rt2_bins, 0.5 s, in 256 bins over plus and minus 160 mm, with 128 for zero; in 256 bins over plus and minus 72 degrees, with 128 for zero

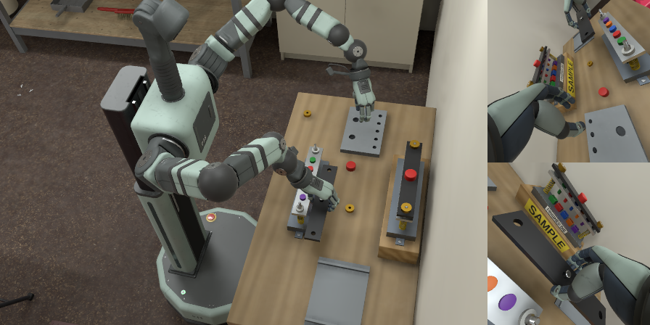R 501 -111 151, 0 -1 -100, 100 1 0, 40, tips 13 12 105, 17 65 105, 3 65 105, -11 65 102. L 558 232 165, 0 0 -100, -50 86 0, 36, tips 12 -15 104, 21 -64 106, 6 -64 106, -8 -34 55. Base. Camera 685 -955 1461, -27 56 -78, 95 28 -13

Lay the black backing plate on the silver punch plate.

0 84 201 137 129 128 128 175 128 130 128 128 128 128 128 128 128 128 128 128 128 129 128 128 128 128 141 128 128 128 128 128 128 128 128 128 128 128 128 128 128 128
